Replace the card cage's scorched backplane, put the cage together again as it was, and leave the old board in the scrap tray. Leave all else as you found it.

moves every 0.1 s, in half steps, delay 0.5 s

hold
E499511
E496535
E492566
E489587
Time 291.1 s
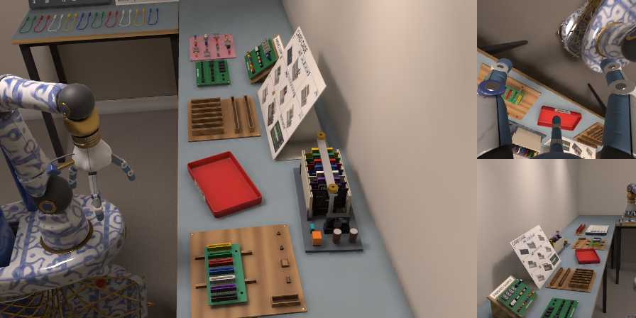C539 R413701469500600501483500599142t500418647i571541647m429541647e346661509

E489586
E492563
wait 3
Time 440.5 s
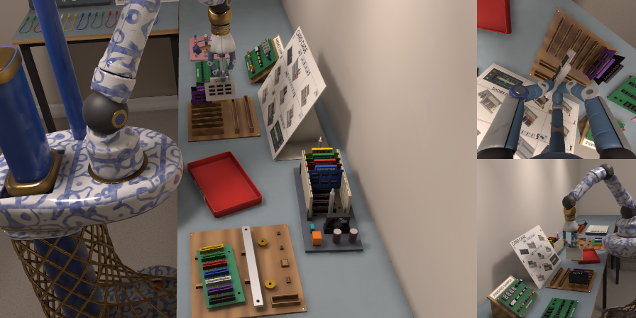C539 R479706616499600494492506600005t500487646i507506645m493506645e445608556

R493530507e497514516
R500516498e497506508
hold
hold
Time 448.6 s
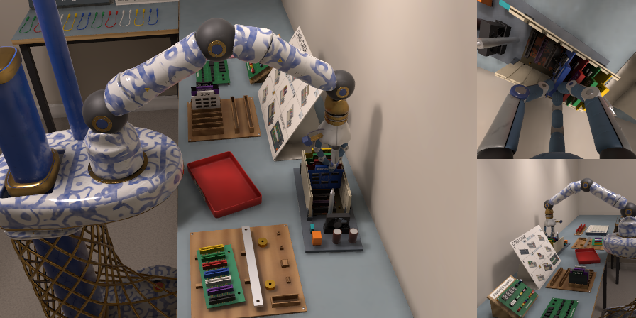C539 R559721517500600500500500600006t500487647i507507645m492507644e485626513

R455456554e459456532
R437466575498498502500
R426478586498498502500
R426486586
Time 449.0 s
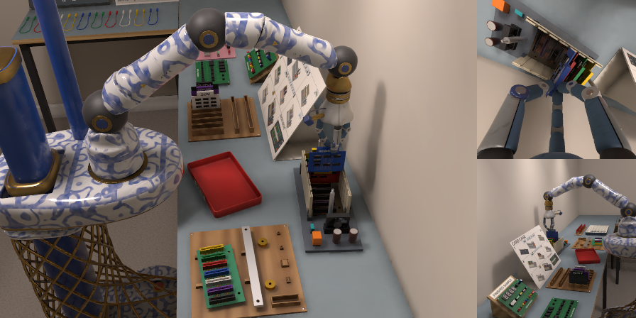C539 R558703518500600500500500600005t500487647i507506645m493506645e480619513

R426494588498498502500
R426498588498496502500
R426502588
R426504586
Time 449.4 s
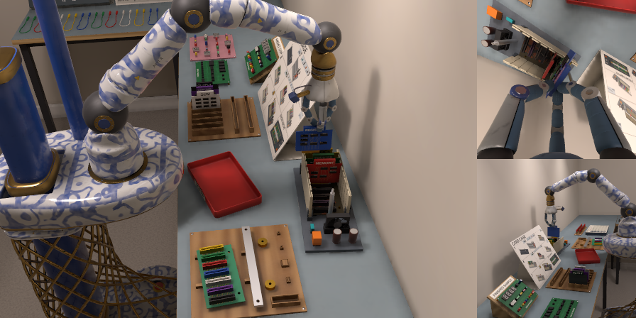C539 R546696532500600499498501600005t500487647i506506645m493506644e470609520

R426506586500498502500
R426508588
R424510588498498500500
R426510586
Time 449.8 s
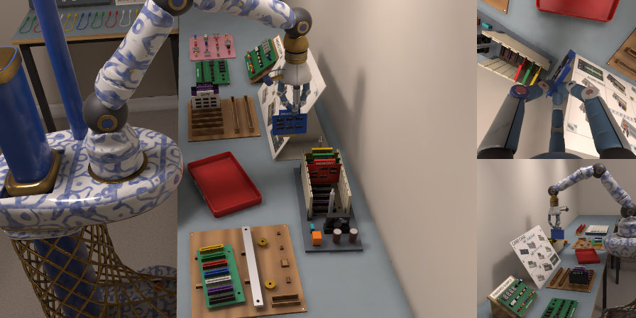C539 R531695550500600497497503600005t500487647i506506645m493506644e460603526

R426514586500498502500
R426516586500498502500
R426518586
R426518586500498500500
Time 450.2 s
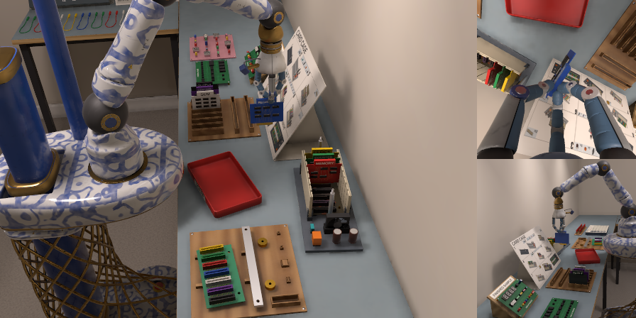C539 R515697568500600496496504600005t500487647i506506645m493506644e453600532

R428520586500498502500
R428522586498498502500
R428526584
R428530584500498500500
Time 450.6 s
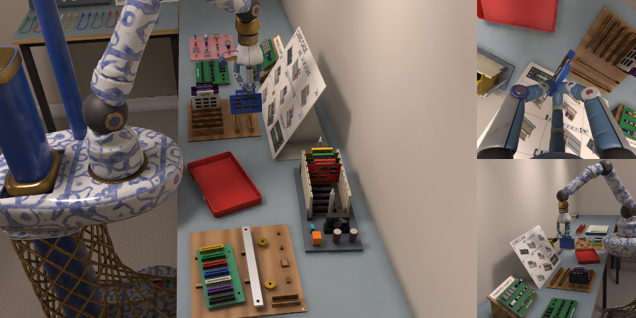C539 R500700586500600495494505600005t500487647i506506645m493506644e449601539

R431534580500498500500
R435540576500496500500
R448544562
R462546541500498502500
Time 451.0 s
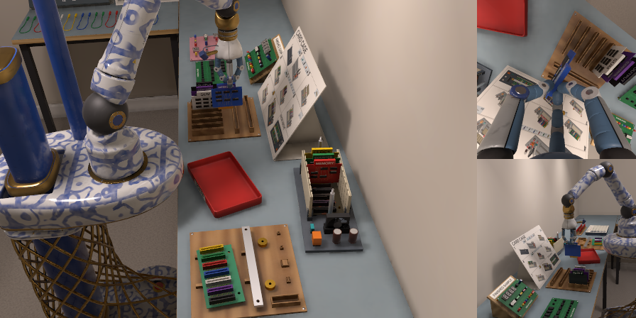C539 R485705604500600494493506600005t500487647i506506645m493506644e447604548

R480540520
R493530507
R500516498
hold
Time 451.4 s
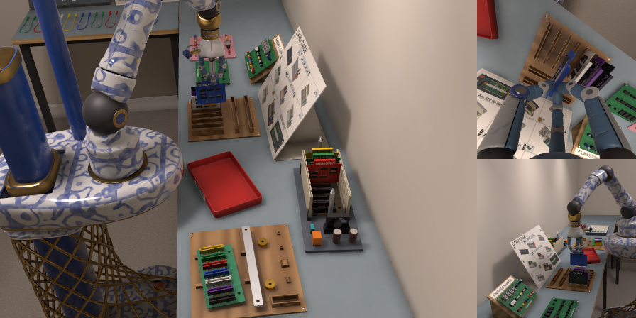C539 R472714620500600493491507599005t500487647i506506645m493506644e445611559

hold
hold
hold
R500504500
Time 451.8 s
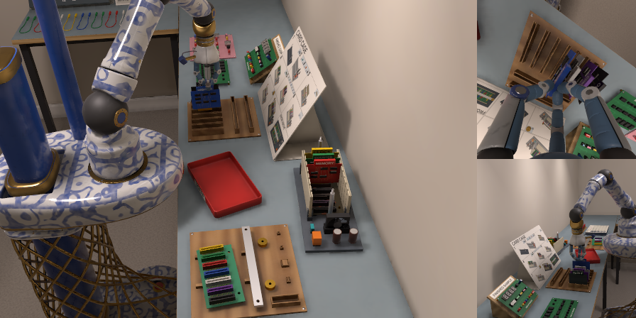C539 R469720623499600493491507599005t500487647i506506645m493506644e445614563

R500508500498500500500
R500510500
R500510500498500502500
R500512500
R500512500
